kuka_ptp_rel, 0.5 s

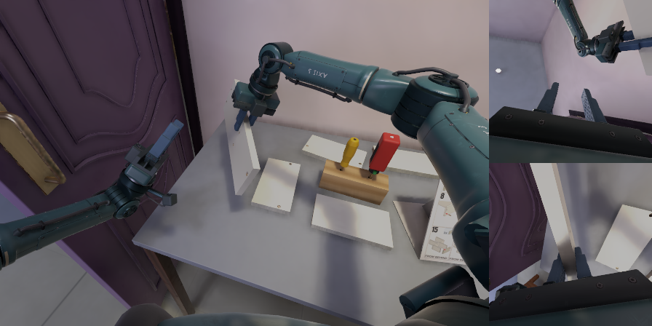R joints 86 41 -84 70 -85 71 39, 619 -230 223, 24 30 -92, -15 -93 -34, 18. L joints 69 18 -104 65 58 73 61, 535 -47 315, 13 -73 67, 87 -24 -42, 45. Torso joints 405. Base. Head -22 42. Camera 107 -32 580, 69 -28 -67, -37 -93 0

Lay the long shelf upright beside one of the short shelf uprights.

R: PTP_REL {A1 -1.92, A2 -16.46, A3 -7.85, A4 -24.21, A5 -4.85, A6 9.84, A7 18.69}
R: GRIP(0.0)
L: PTP_REL {A1 0.01, A2 0.04, A3 0.00, A4 0.11, A5 0.00, A6 -0.04, A7 -0.07}
